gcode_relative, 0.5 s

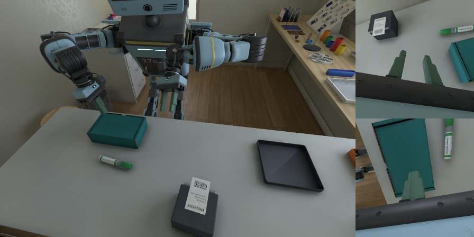R 607 -97 917, 9 22 -97, 100 0 9, 0. L 588 164 945, 79 -2 -62, -31 -88 -37, 35. Base. Camera 1034 291 1359, -69 -13 -71, -17 99 -2

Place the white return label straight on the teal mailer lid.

T1 G91 G1 X16.9 Y-8.7 Z7.0 A3.9 B-3.7 C-0.1 S0.3
T2 G91 G1 X48.7 Y49.1 Z-0.3 A15.4 B1.3 C-13.8 S35.3
